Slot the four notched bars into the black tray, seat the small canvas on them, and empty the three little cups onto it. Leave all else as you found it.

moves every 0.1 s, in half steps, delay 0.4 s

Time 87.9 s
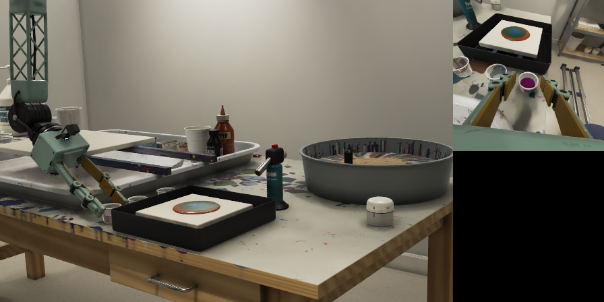C511 R419603638566562457445500416066e364432675

hold
hold
R502474499500500500497
R507446500503502500500
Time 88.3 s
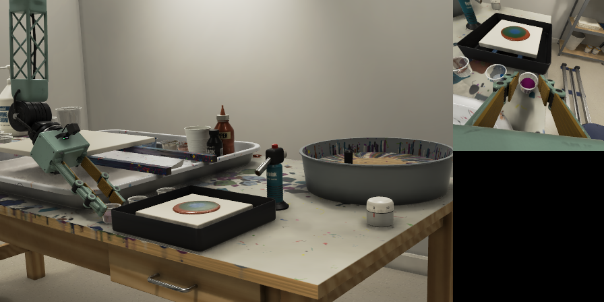C511 R419603638566562457445500416052e364432675

R520428497507506502500
R539426495511512504500
R562432493516518505500
R578444491519522505500
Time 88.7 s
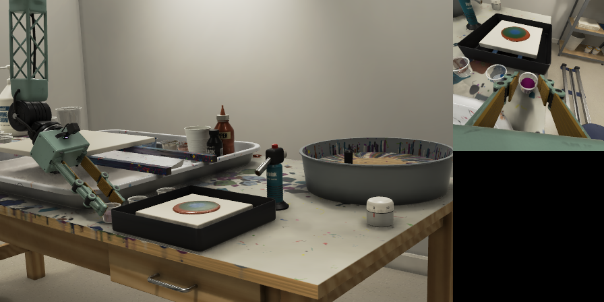C511 R419601638566562457445500416052e364430674

R590460489522524506500
R592472485522524506500
R595486483521522504500
R597502482520520503500
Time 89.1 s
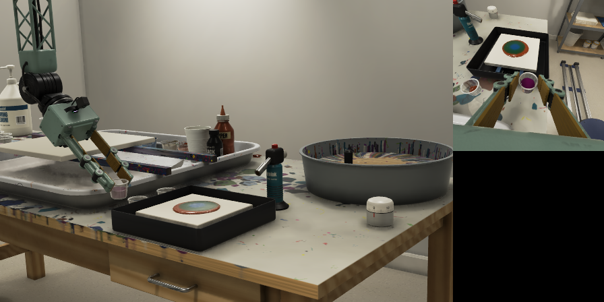C511 R427585637561567458439505421051e368411660

R595512480520518503500
R594516479517516502500
R590516479516516501500
R578514484514514502500
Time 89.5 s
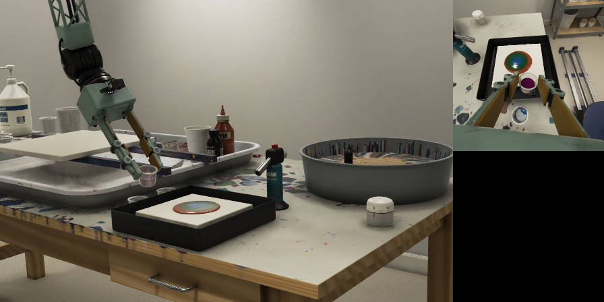C511 R447579634549577459425513436051e381402642

R544508489
R513504498503500498500
hold
hold
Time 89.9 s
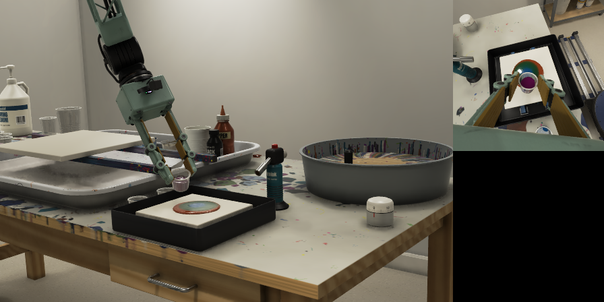C511 R468582630540583462415517450051e396405630

R500500500500498497500
hold
hold
hold
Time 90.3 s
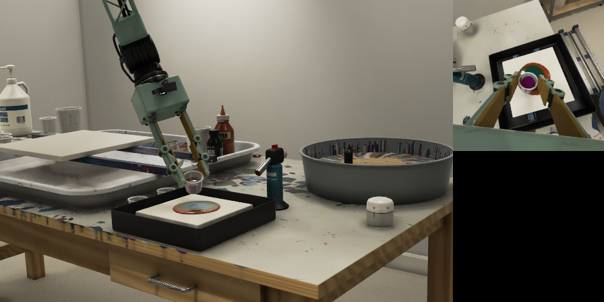C511 R474583629538585464413518453051e399406626

hold
hold
hold
hold
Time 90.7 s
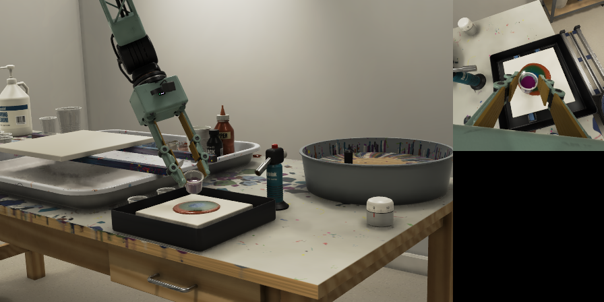C511 R474583629539585464414519453051e399406626

hold
hold
hold
hold
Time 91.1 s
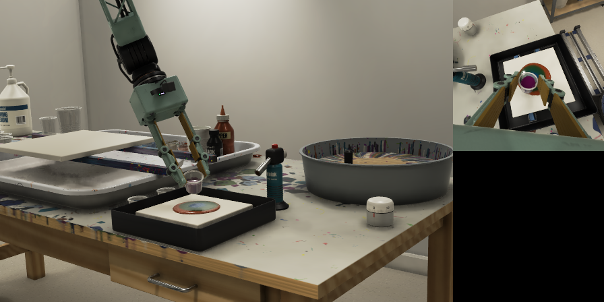C511 R474583629539585464414519453051e399406627

R503502498512522496500
R508502494526544491500
R511500492532556489500
R510500490533560487500
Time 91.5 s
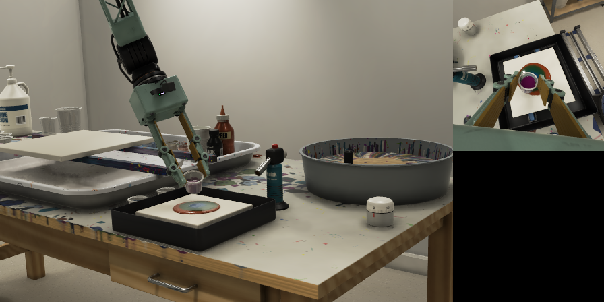C511 R474583629539585464414519453051e399406627

R511502492533562487500
R510502490532562489500
R506502491526560485500
R501504492520560480500
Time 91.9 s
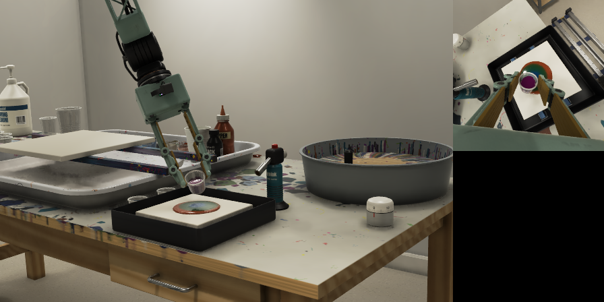C511 R475583628535588467406530481051e401405623

R500506493516558478500
R501504492515556476500
R498504491513554475500
R498506494511548474500
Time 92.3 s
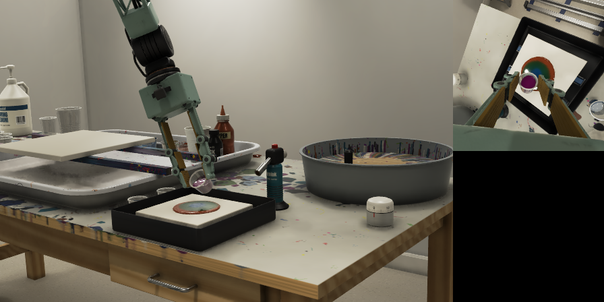C511 R477584626529591472414538533051e404403617

R496508495508544474500
R493508498505540474500
R493508500504538472500
R494508499504536469500
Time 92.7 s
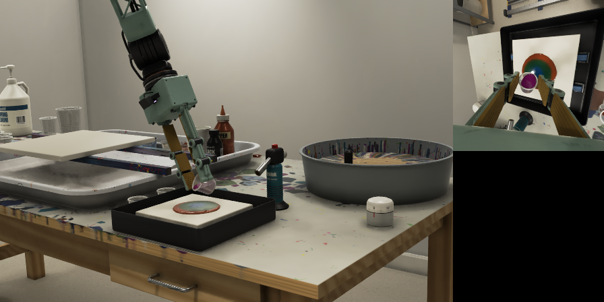C511 R477585624533590470444544570051e404404619

R492508499505536466500
R492506499503536465500
R490502503501534462500
R490500503500532460500
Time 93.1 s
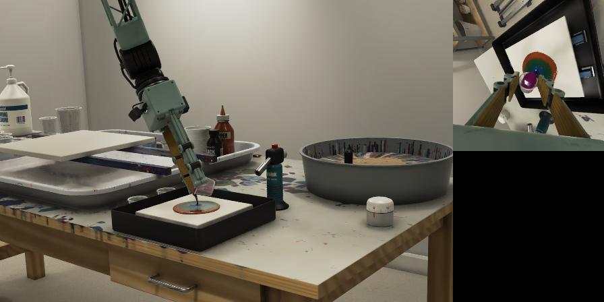C511 R476586624540584464478547585051e403408625

R489500506500528457500
R491498504499524458500
R491498504497518462500
R492500503495514466500
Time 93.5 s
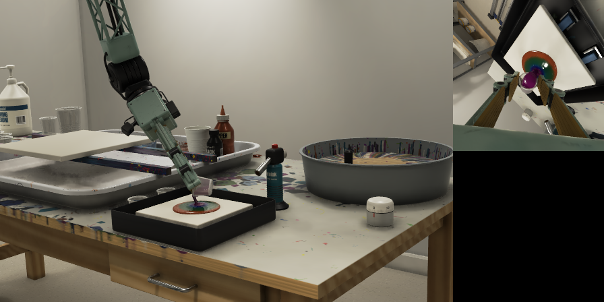C511 R474588623549574455514545588051e400415634

R492500503494512469500
R494502505493510470500
R494500505493508470500
R495502504494506472500
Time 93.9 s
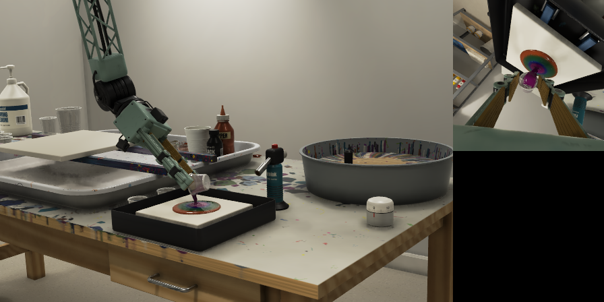C511 R472587624560559445542535584051e397425646

R496500501494504479500
R498500501495502486500
R498500501496502488500
R497500502496502488500
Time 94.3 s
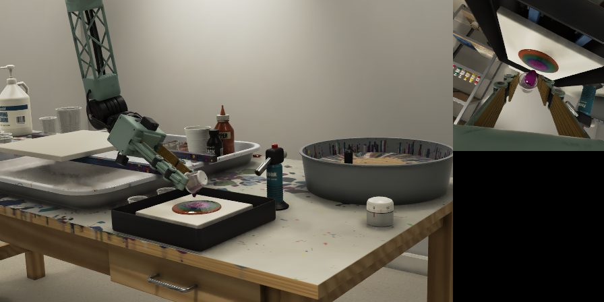C511 R471587625566543439555527579051e395436655

R497500502494502489500
R498500501494500489500
R498500501496500488500
R498500501496502488500
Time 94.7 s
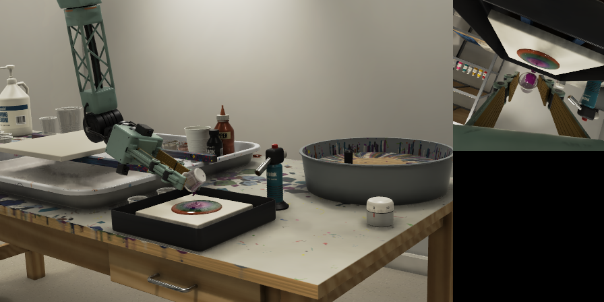C511 R470587626569534436560523577051e394444660

R498502501497502490500
R498500501494500489500
R498498501494500489500
R498500501496500491500
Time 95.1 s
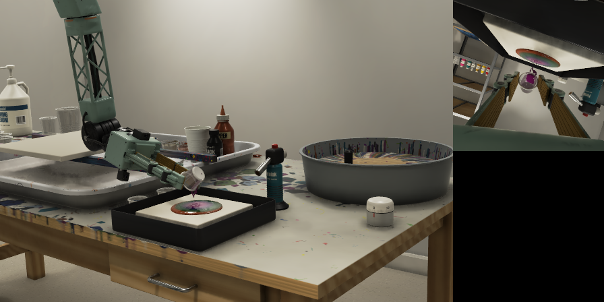C511 R470587626571525434563519575051e394450663

R500500500498500494500
hold
hold
hold
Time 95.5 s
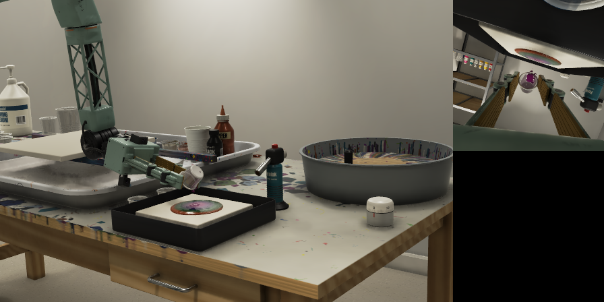C511 R469587627572518433565516574051e393456665

hold
hold
hold
hold
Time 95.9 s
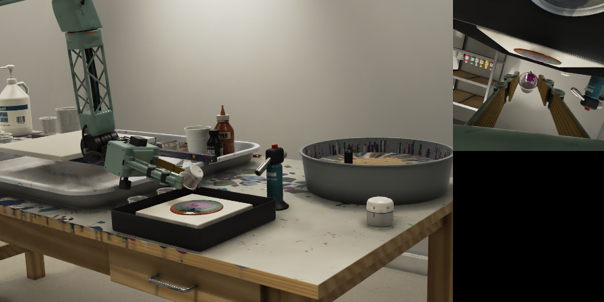C511 R469587626572515433565515574051e394458665

hold
R497498502482494526500
R494496505461486552500
R492494506453480561500
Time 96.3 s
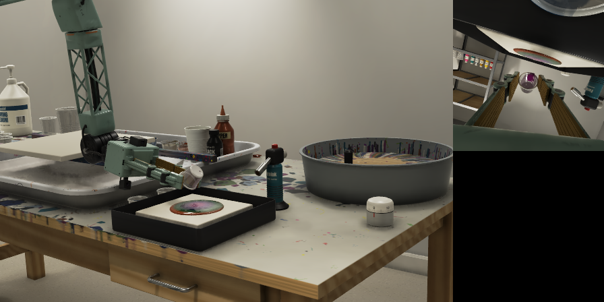C511 R469587626573515433565515574051e394458665

R493498508453478561500
R495496506453478561500
R494496505453476561500
R494496505455474559500
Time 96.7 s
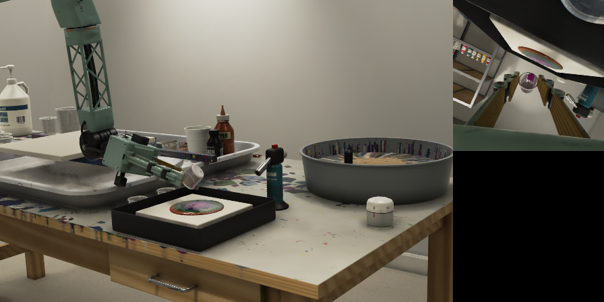C511 R469586627573519434557538573051e393454665

R492494506454472558500
R493496508454470558500
R493496508455468557500
R495496506454466555500
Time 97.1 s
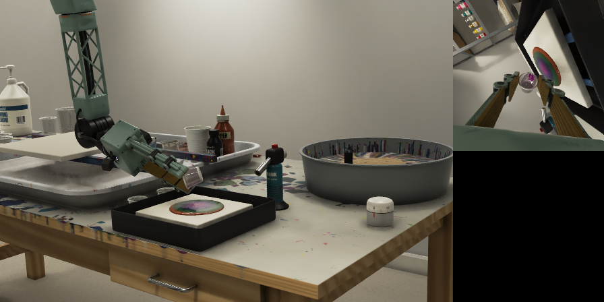C511 R467586628573529438517580557051e391446663

R495496506454464555500
R489496506454464552500
R482494506456462551500
R470498507457462550500
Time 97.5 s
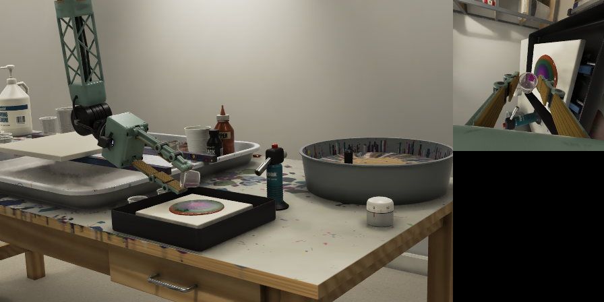C511 R466585630573539443469592523051e389436660

R455498507463464543500
R433498508466468538500
R410500511468470534500
R397502513470470533500
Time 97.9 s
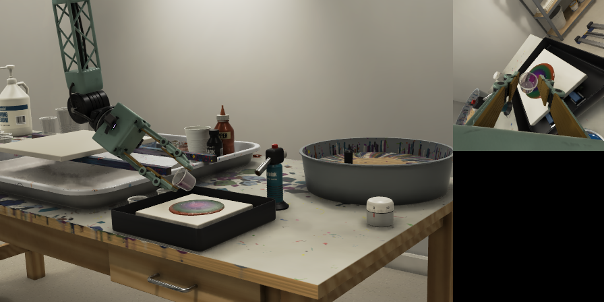C511 R463584631571547448435573478051e388428657

R392504514471470532500
R395508517470470533500
R397516520470470533500
R416538518475476527500
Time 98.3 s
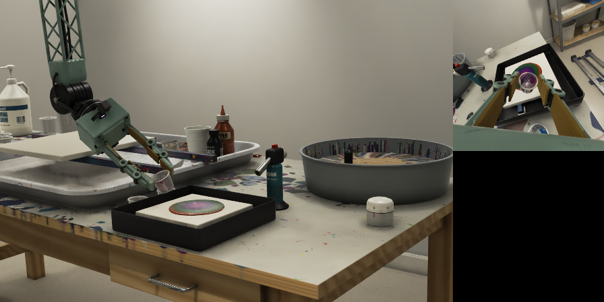C511 R449584633569555453429541443051e379421658

R450572510485488516500
R482586503494498509500
R496570501
R497538500502500503515
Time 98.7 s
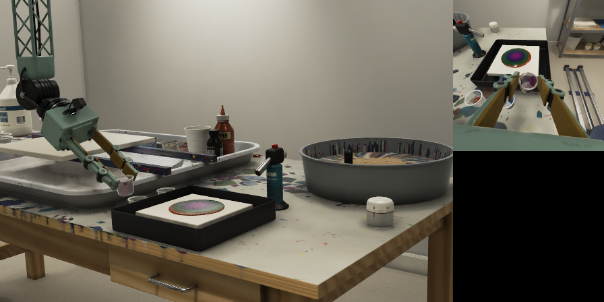C511 R426586637568560457441510420051e365417666

R501516502
R502504499501500502500
R500500500
hold
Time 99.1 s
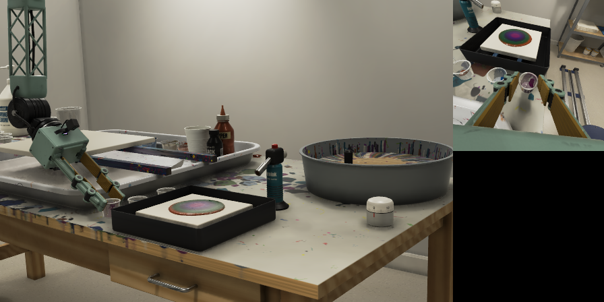C511 R419601638566561456445500416051e363431674

hold
hold
hold
R498472501
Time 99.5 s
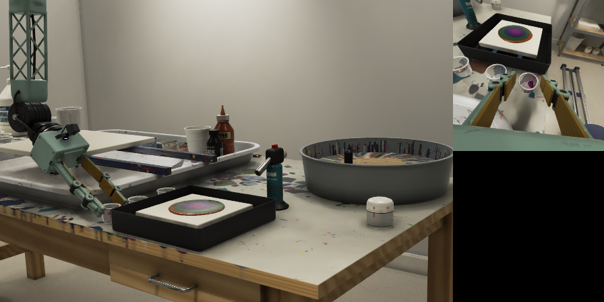C511 R419603638566562457446500416066e364432675

R495444504500500500540
R484422509500500500540
R475416517500500500540
R461416525500502500540
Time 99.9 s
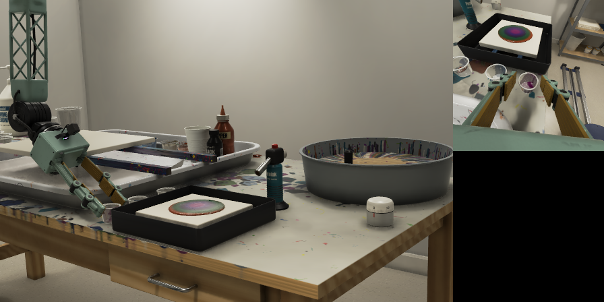C511 R419603638566562457445500416066e364432675

R450422533499502498540
R448434534497502500540
R455446529497502500540
R475470517497502500540
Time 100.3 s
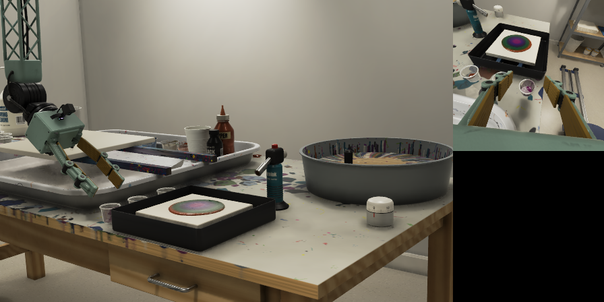C511 R416587640566562458446500416092e357417669

R492494506497502500527
hold
hold
hold
